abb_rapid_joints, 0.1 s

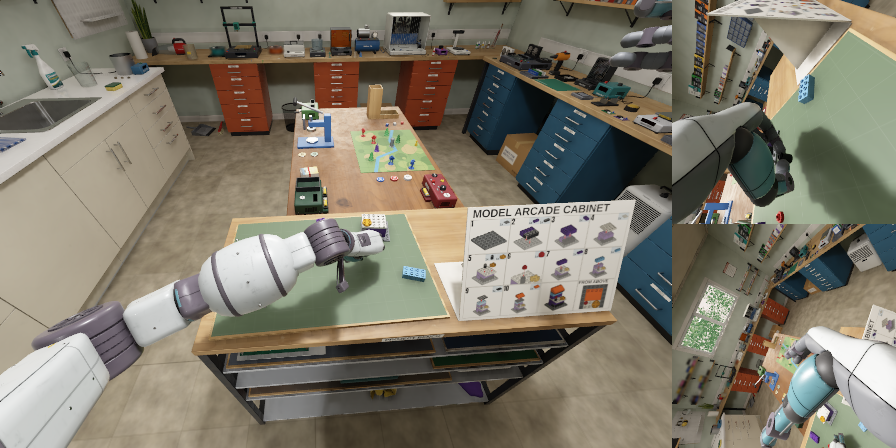R joints 26 60 37 136 -111 83 -54, 518 -417 618, 72 69 -12, 61 -70 -38, 119, tips 21 -14 152, 30 130 154, 6 130 155. L joints 60 26 -71 106 27 -54 -2, 656 -117 51, 47 6 -88, -31 94 -11, 2, tips 24 -40 133, 27 -71 135, 9 -54 86. Torso joints 546. Camera 140 -5 670, 73 -5 -69, -7 -100 0
T_ROB_R: MoveAbsJ [25.8,60.3,37.5,136.0,-110.7,82.8,-54.4], vmax, fine, tool0;
T_ROB_R: g_MoveTo 119.0;
T_ROB_R: Set_thumb [21.3,-13.6,151.9];
T_ROB_R: Set_index [30.0,129.6,153.6];
T_ROB_R: Set_middle [5.7,130.2,154.5];
T_ROB_L: MoveAbsJ [59.6,26.1,-70.6,105.6,27.1,-53.6,-2.4], vmax, fine, tool0;
T_ROB_L: g_MoveTo 1.8;
T_ROB_L: Set_thumb [24.2,-40.1,132.5];
T_ROB_L: Set_index [27.1,-70.7,134.8];
T_ROB_L: Set_middle [8.7,-53.8,86.1];
Set_torso [546.0];

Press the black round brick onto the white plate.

T_ROB_R: MoveAbsJ [25.8,60.3,37.4,135.9,-110.7,82.8,-54.5], vmax, fine, tool0;
T_ROB_L: MoveAbsJ [64.2,24.0,-70.5,100.3,34.1,-51.7,-7.4], vmax, fine, tool0;
T_ROB_L: g_MoveTo 0.0;
T_ROB_L: Set_thumb [25.2,-46.7,130.1];
T_ROB_L: Set_index [28.3,-64.3,131.9];
T_ROB_L: Set_middle [8.7,-53.8,82.2];
